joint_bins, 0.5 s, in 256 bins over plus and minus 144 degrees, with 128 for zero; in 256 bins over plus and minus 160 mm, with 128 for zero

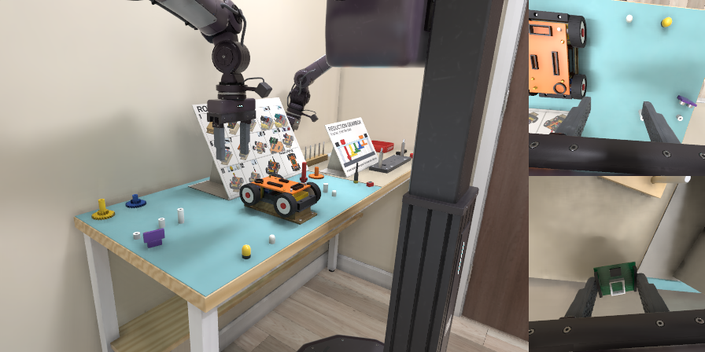R joints 76 48 -113 60 -41 18 89, 577 -362 68, 18 25 -95, -37 92 17, 51. L joints 73 66 -94 136 -81 -19 159, 294 221 182, 0 0 -100, 0 100 0, 67. Torso joints 853. Base. Camera -263 778 364, 61 -74 -29, -77 -64 1

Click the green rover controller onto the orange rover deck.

141 142 129 149 117 123 131 94 128 128 128 128 128 128 128 156 128 128 128 128
